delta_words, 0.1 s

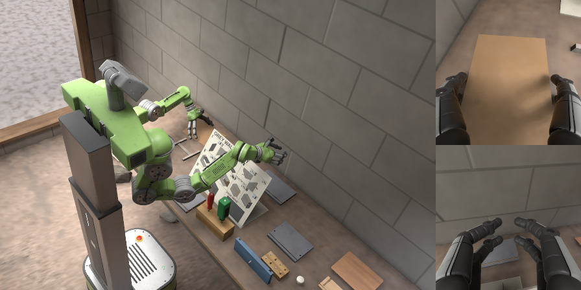R 384 1194 1270, 78 43 46, 51 0 -86, 20, tips 18 -18 146, 18 18 147, -18 18 146, -18 -18 147. L 36 1525 1779, 50 79 -37, -59 0 -80, 126, tips 18 79 143, 18 -78 143, -18 -89 137, -18 90 136. Base. Camera 2340, 6 67 74, 100 -8 0

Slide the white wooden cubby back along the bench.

R away 1 close 1t500499501i500500500m500501500r500500500 L down 3 near 1 tipaway 0t500505497i500494497m500508506r500492506 B500500500
